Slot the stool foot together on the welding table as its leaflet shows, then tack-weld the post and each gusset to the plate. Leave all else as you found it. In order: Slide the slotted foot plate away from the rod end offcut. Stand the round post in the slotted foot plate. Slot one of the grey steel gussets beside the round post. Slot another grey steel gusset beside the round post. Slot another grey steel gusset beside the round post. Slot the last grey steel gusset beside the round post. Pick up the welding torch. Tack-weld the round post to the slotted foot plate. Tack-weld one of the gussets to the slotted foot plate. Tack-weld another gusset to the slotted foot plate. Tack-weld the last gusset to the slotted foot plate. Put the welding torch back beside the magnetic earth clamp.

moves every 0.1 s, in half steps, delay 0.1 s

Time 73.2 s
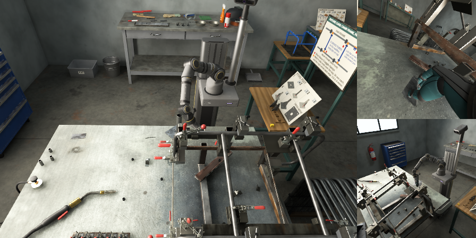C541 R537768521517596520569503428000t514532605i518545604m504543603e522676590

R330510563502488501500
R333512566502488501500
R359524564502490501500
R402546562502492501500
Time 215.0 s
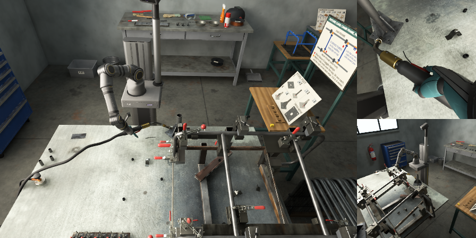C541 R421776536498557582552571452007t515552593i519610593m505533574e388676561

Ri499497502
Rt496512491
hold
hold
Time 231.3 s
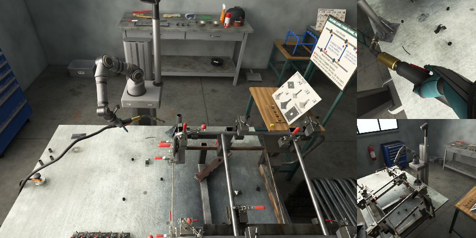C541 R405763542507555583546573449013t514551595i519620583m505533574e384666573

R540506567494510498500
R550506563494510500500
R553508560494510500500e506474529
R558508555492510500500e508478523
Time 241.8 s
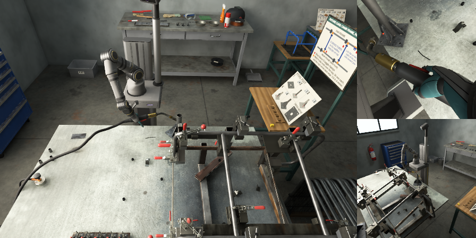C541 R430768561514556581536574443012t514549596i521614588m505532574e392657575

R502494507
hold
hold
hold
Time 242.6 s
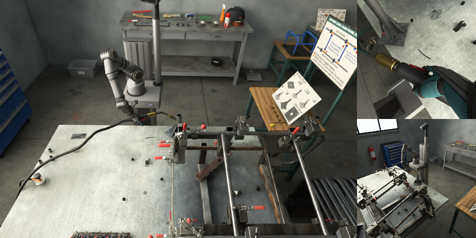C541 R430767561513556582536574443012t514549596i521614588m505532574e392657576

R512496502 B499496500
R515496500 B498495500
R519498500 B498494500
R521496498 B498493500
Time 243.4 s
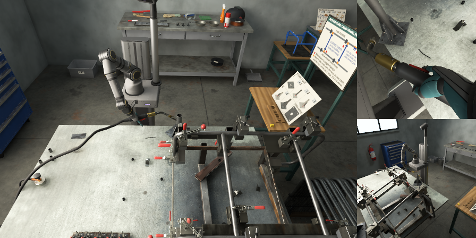C541 R429767562513556582536574443012t514549596i521614588m505532574e389657575

R533496493 B496488500
R536496492 B496488501
R538496491 B495487501
R540496491 B495486500
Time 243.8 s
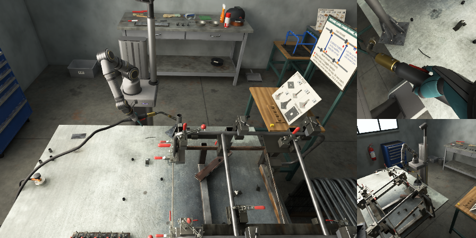C541 R429768562513556582536574443012t514549596i521614588m505532574e386658575

R540496491 B495486500
R541496489e511504491 B495485500
R543496490 B495485500
R543496490 B494484500
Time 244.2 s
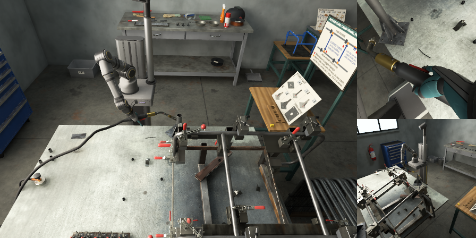C541 R429768562513556582536574443012t514549596i521614588m505532574e382659574

R545496489 B494484500
R547496489 B494484500
R548496487 B494484500
R547496489 B494484500
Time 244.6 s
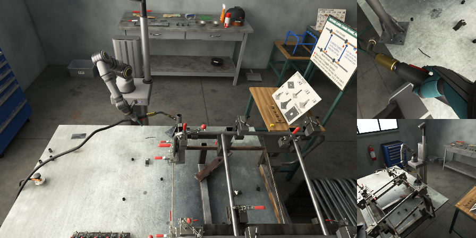C541 R429768562513556582536574443012t514549596i521614588m505532574e378661574

R547496489 B495484501
R547496489 B495484501
R548496487 B494484500
R547496489 B494484500
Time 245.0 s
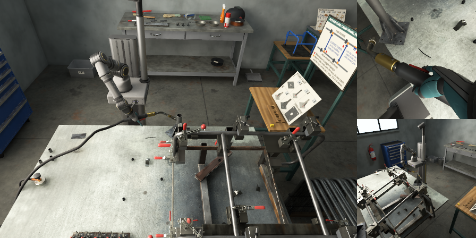C541 R429768562513556582536574444012t514549596i521614588m505532574e375662573

R547494491 B494484500
R545496491 B495485500
R543496490 B495485500
R543496490 B495486500
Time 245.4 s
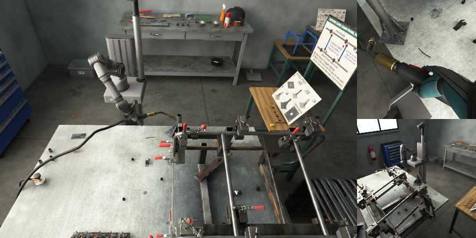C541 R429768562513556582536574444012t514549596i521614588m505532574e371664573

R540494491 B495487500
R540494491 B495487500
R538496493 B496488501
R535496494 B496489501
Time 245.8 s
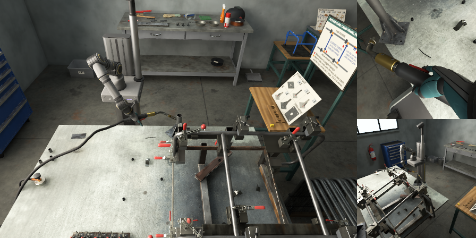C541 R429768562513556582536574444012t514549596i521614588m505532574e369666573

R533496493 B496489500
R531494495 B497490500
R528494496 B497491500
R526496496 B497493500
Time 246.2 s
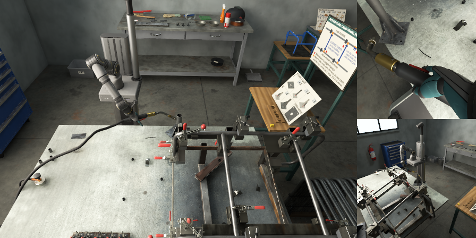C541 R429768562513556582536574444012t514549596i521614588m505532574e367667573

R523496499 B498494500
R521496498 B498494500
R519494500 B498495500
R515494500 B499497500
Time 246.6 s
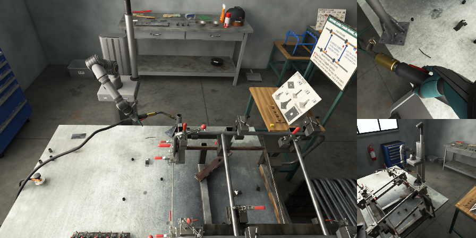C541 R429768562513556582536574444012t514549596i521614588m505532574e367668573

R514494502 B500498500
hold
R508496500
R508496500 B499499500
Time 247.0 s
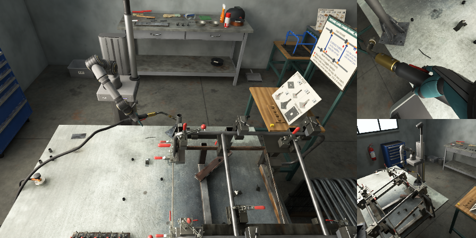C541 R430768562513556582536574444012t514549596i521614588m505532574e367669573

R511496499 B499497500
R512494502 B500496500
R516494501 B500495500
R520494502 B499494500
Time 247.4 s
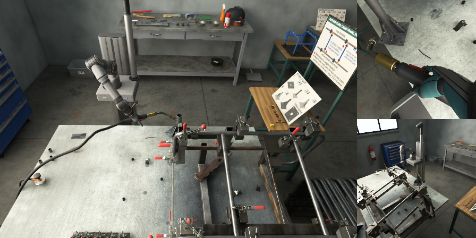C541 R429768561513556582536574443012t514549596i521614588m505532574e366669573

R522494503 B499493500
R524494503 B499492500
R529496501 B499490500
R531494501 B499489500
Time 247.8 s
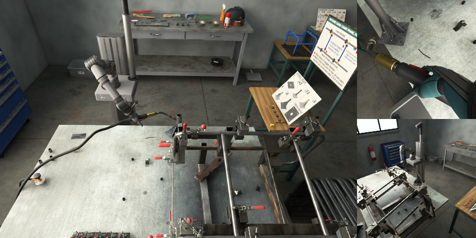C541 R429768561513556582536574444012t514549596i521614588m505532574e365670573

R533494502 B499488500
R535494500 B499488500
R540496500 B498487500
R542496500 B498486500
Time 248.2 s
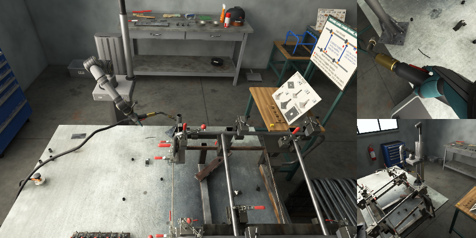C541 R429768561513556582536574444012t514549596i521614588m505532574e363671572

R544494501 B499485500
R544494501 B499485500
R546494499 B498484500
R548494500 B498484500
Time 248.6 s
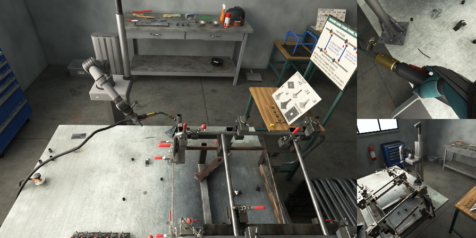C541 R429768561513556582536574444012t514549596i521614588m505532574e361673572

R548494500 B498483500
R549494498i500506494 B498483500
R548494500i500505494 B498483500
R551494499t499514491i500505494 B498483500
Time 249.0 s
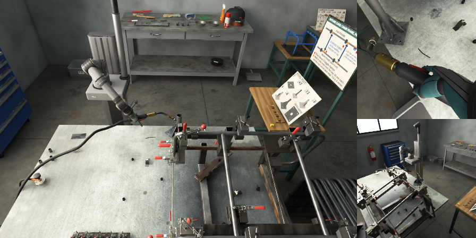C541 R429768561513556582536574444012t514549596i521615588m505532574e359675572

R551494499t498514491i500505494 B498483500
R550494501t497514490i500503496 B499483500
R550494501t497515490i500502498 B499483500
R549494498t496515490 B498483500
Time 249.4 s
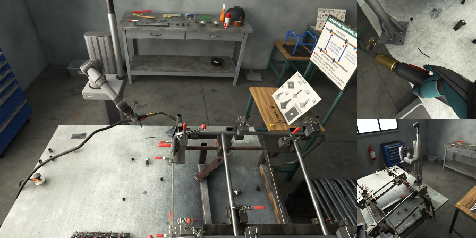C541 R428768561512556582536574444015t514549596i521621582m505532574e356678573

R548494500 B498484500
R546494499 B498485500
R546494499 B499485500
R544494499 B499485500
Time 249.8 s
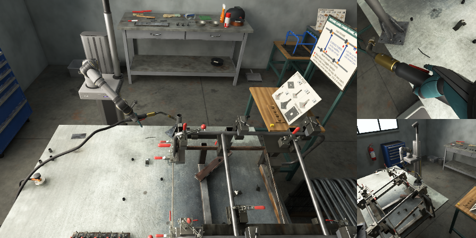C541 R429768561513556582536574444015t514549596i521620582m505533574e354682574

R542494500 B498486500
R542494500 B498487500
R539494502 B499488500
R535494500 B499489500
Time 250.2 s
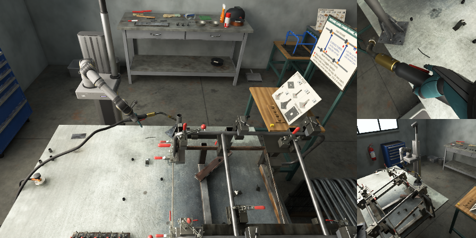C541 R429768561512556582536574444015t514549596i521620582m505533574e353684575

R534494500 B499490500
R530492503 B499491500
R529494502 B499492500
R525494501 B499493500
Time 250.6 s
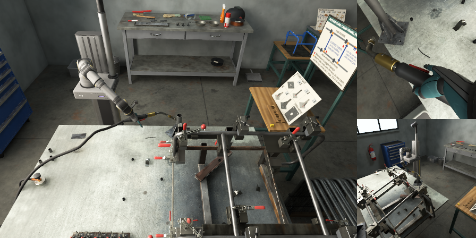C541 R429768561513556582536574444015t514549596i521620582m505533574e352687576

R522494503 B499494500
R518494503 B500496500
R516492503 B500497500
hold
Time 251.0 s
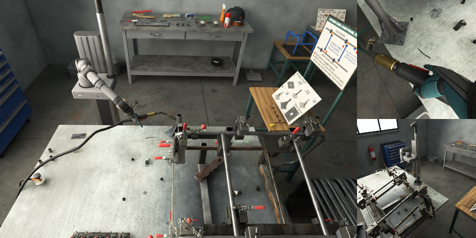C541 R429768561513556582536574444015t514549596i521620582m505533574e352689577

R510492503
hold
hold
hold
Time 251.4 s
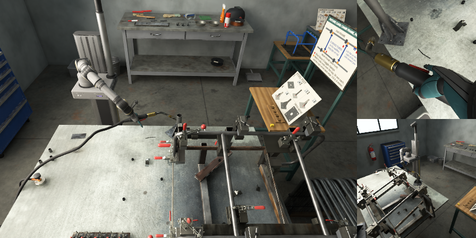C541 R430768561513556582536574443015t514549596i521620582m505533574e352690577

R479496500495494494500
R456500499491486489500
R430504497484480483500
R415506497477480478500
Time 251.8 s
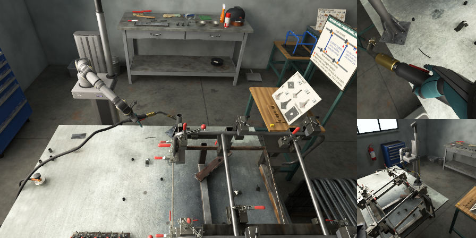C541 R427768561510556582541573445015t514549596i521620582m505533574e350689576

R405508496474478475500
R401508495475476473500
R399508496475474472500
R397510496477474472500
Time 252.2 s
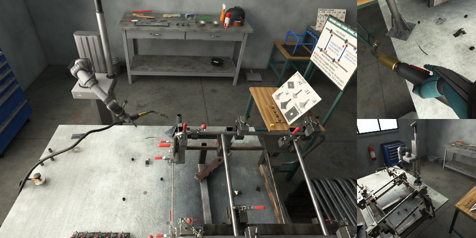C541 R412771560504565576558561446014t515550596i521620582m505533574e337682573

R397510496478474470500
R397510496478474470500
R397510496478474470500
R397510496478474470500
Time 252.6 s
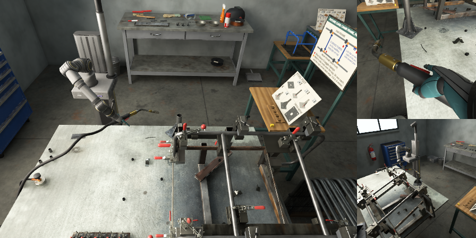C541 R393774559500575566577542453014t515550596i521620582m505533574e316680572

R396510498480474469500
R396512498480474469500e375540520
R396512498480472469500
R398510498482472471500t500513492
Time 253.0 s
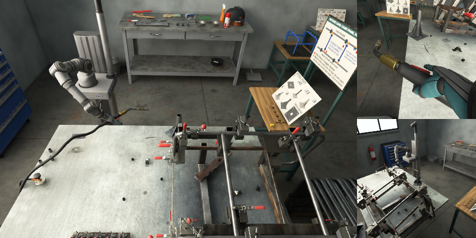C541 R378776558500582557589526462014t515550596i521620582m505533574e303683574

R413508498485476474500
R431506500487482479500
R458502500494490486500
R479500502t498513492
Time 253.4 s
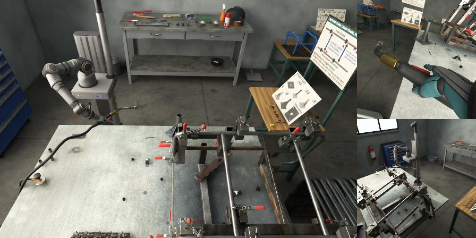C541 R362779557503588547596510476014t516550596i521620582m506532574e286690579

Rt497513491
Rt496514491
Rt495514490
hold
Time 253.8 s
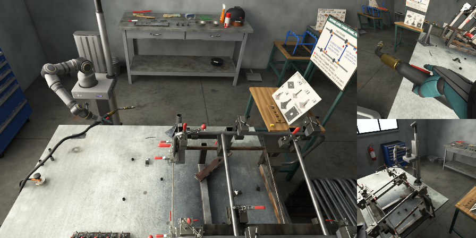C541 R360779557503589546597508477014t515550596i521620582m506532574e285690580

hold
hold
R503494503 B500499500
R506494502 B500498500
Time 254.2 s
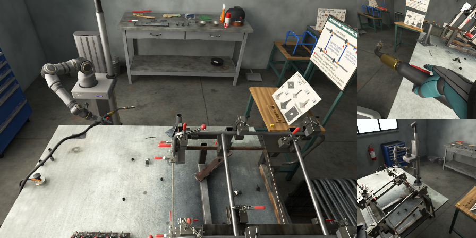C541 R360779557503589546597508477014t515550596i521620582m506532574e285690580

R508494502 B500497500
R510496503 B500496500
R514496502 B500495500
R516496503 B499494500
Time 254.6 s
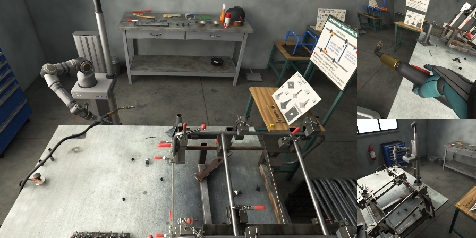C541 R360779557503589546597508477014t515550596i521620582m506532574e284690580

R518496501t500512492 B499493500
R520494502t499513492 B499492500
R523494501 B500491500
R527494502t497513492 B500491500
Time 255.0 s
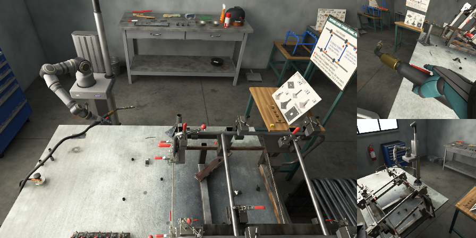C541 R360779557503589546597508477014t516550596i521620582m506532574e283690579

R529496501t497513491 B499490500
R531496501t496514491 B499489500
R531496501t496514490 B499488500
R533496502 B499487500
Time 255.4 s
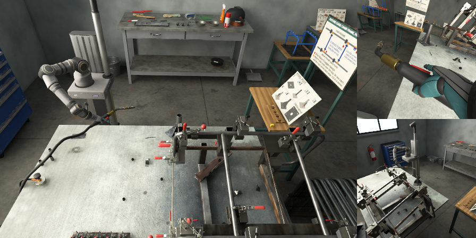C541 R360779557503589546597508477014t515550596i521620582m506532574e281691577

R535494500 B499487500
R537494501 B499486500
R539494502 B499485500
R539494502 B499485500
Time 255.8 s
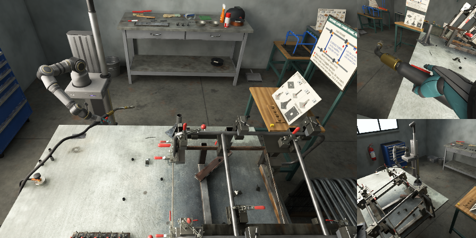C541 R359779557503589546597508477014t515550596i521620582m506532574e279691575

R542494500 B499485500
R544496501 B499484500
R544496501 B499483500
R544496501 B499483500
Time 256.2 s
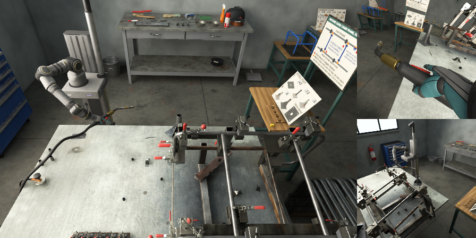C541 R359779557503589546597508477014t515550596i521620582m506532574e277692574

R546494501 B499483500
R548494500 B499483500
R548494500 B499483500
R548494500 B499483500
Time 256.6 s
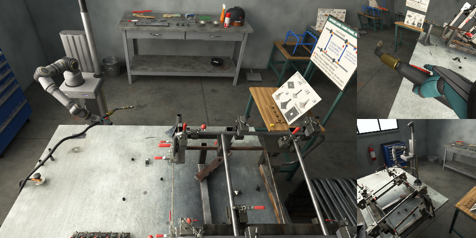C541 R359779557503589546597508477014t515550596i521620582m506532574e275693572

R548494500 B499483500
R547494502 B499482500
R547494502 B499482500
R546494501 B498483500
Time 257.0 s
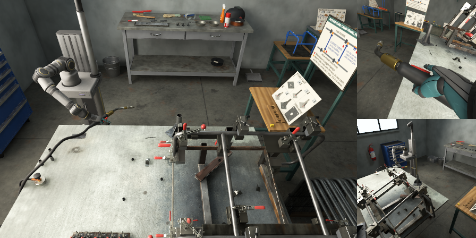C541 R359779557503589546597508477014t515550596i521620582m506532574e274694571

R546494501 B498483500
R547496502 B499483500
R546494501 B499483500
R544494499 B499484500
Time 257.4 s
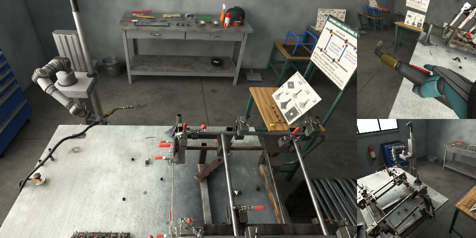C541 R358779557503589546597508477014t515550596i521620582m506532574e272695571

R544494501 B499485500
R544494501 B499485500
R541494502 B499485500
R539494502 B499486500
